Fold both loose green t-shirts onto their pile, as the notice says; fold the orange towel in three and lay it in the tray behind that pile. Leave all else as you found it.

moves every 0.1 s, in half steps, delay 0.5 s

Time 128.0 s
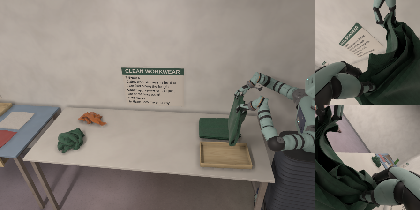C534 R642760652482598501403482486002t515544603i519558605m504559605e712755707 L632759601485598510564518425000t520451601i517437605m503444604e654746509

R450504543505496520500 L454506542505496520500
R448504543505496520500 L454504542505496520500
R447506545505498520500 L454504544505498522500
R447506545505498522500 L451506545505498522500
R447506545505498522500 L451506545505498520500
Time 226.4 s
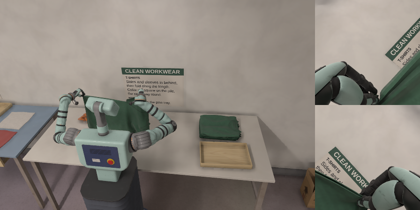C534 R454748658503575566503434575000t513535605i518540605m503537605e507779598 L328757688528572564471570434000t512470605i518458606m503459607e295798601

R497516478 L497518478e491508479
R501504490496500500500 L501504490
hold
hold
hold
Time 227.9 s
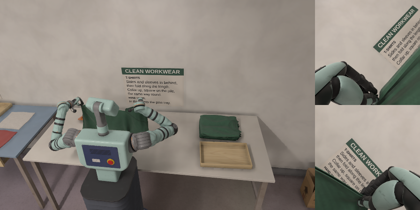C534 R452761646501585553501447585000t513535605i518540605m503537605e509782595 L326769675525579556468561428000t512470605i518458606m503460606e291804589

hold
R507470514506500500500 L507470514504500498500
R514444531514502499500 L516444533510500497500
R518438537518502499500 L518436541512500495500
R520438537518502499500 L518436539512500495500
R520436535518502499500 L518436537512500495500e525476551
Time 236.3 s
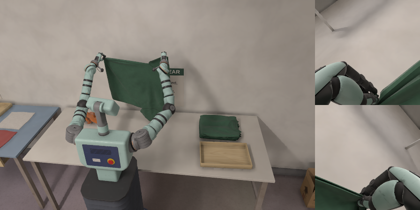C534 R501687701513535593505406535000t514534605i518541605m503536604e506745601 L376693729534535587487594468000t512470605i518457606m503459607e342752636

R492542456490496501500 L492542456492504504500
R492542456488496501500 L490542457492502504500
R492542456488496499500 L490542457490502503500e489546485
R492542456490496499500 L492544458490502503500
R492542456488496501500 L492542456490502503500
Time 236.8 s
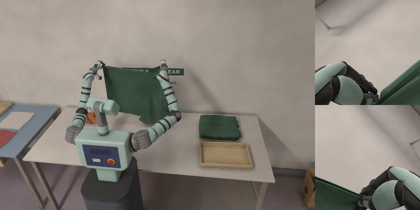C534 R499701689509545589505410544000t514534605i518541605m503536604e517757593 L374707716535543583483590461000t512470605i518458606m503459607e335770634

R492540456488496501500 L492540456490502503500
R493540454488498501500 L492538456490500505500
R493540454486498501500 L490538457488500505500
R490538455486496499500 L490540457488500505500
R490538455488496499500 L490540455490500505500
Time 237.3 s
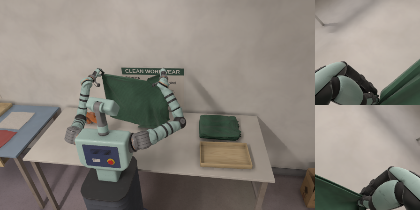C534 R498714677506552585503415552000t514534605i518541605m503536604e524763583 L373720705535550579480586454000t512470605i518458606m503460607e330782630

R492540456488498501500 L492540456488502505500
R492538456488498501500 L492540458488502505500
R492540456486496499500 L492538458490500505500
R492540456486496499500 L492538458490500505500
R492538456488496501500 L492540458488500505500
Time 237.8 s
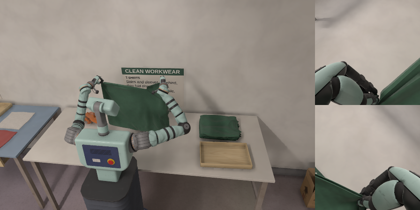C534 R496726665504561579502421561000t514534605i518541605m503536604e530765572 L371732693532559574476581446000t512470605i518458605m503460606e326791625

R490538455488498501500 L490540457488500505500
R490540455486498499500 L490540457488500505500e487524479
R492540458486496499500 L490540457488500505500
R492540458488496501500 L492540458488500505500
R492536460488498501500 L494536462490500503500
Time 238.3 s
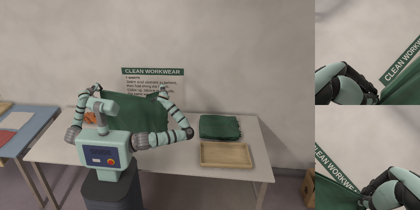C534 R494737654502569572501428569000t514535605i518541605m503536604e534766562 L369743683530567568473575439000t513470605i518458605m503460606e321796621

R495520474 L495522476494502502500
hold
L498498498498500502500
hold
hold
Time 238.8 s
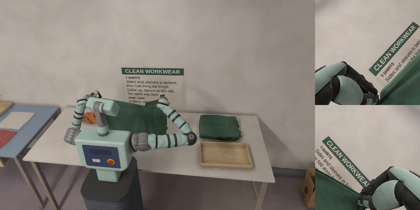C534 R492749643499576564499436576000t514535605i519541605m503537605e537768549 L367755671526575561470566432000t513471605i518458605m503460606e317802614

R498496496
hold
hold
hold
hold
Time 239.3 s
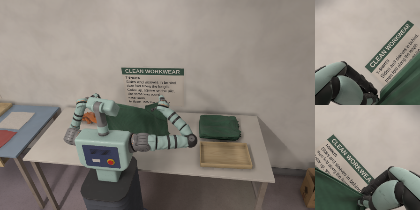C534 R492752640499579562499438579000t514535605i519541605m503537605e537768547 L367758668526577559469564430000t513471605i518458605m503460606e315803613

hold
hold
hold
hold
hold
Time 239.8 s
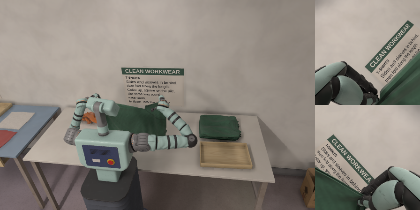C534 R492752639499579562499438579000t514535605i519541605m503537605e537768547 L367758668526577559469564430000t513471605i518458605m503460606e315803613

hold
hold
Ri494471481
hold
hold
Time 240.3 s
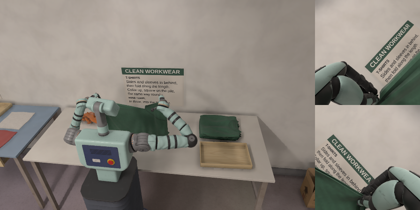C534 R492752639499579562499438579000t514535605i519541605m503537605e537768547 L367758668526577559469564430000t513471605i518458605m503460606e315803613

hold
hold
hold
hold
hold
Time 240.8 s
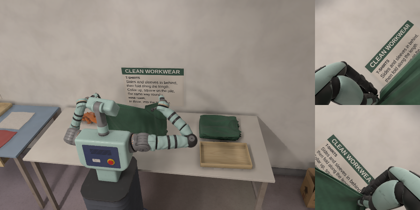C534 R492752640499579562499438579000t514535605i519541605m503537605e537768547 L367758668526577559469564430000t512471605i518459605m503460606e315803613

hold
hold
hold
hold
hold
hold
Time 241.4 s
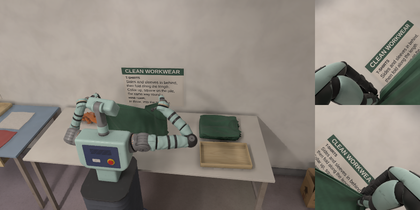C534 R492752640499579562499438579000t514535605i519541605m503537605e537768547 L367758668526577559469564430000t512471605i518459605m503460606e315803613

hold
R500498498 L498496500
R500498500 L500496502 B499500500
R502496502 L502498502 B497501500
R502496504 L502498502 B496501500
R500494504 L500496504 B495501500
R502496506 L502496506 B495502500
R506498508 L504496508 B494502500
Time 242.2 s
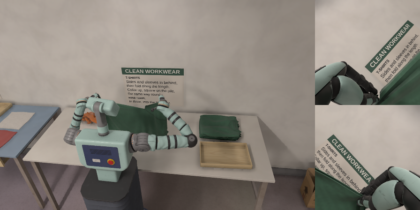C534 R492752640499579562499438579000t514535605i519541605m503537605e537768546 L367758669526577559469564430000t513471605i518459605m503460606e315803613

R505498510 L503498512 B493502500
R505496510 L505498512 B492502501
R505494510 L505496512 B491502501
R507494512 L507496512 B490503500
R507496514 L507496514 B490503500
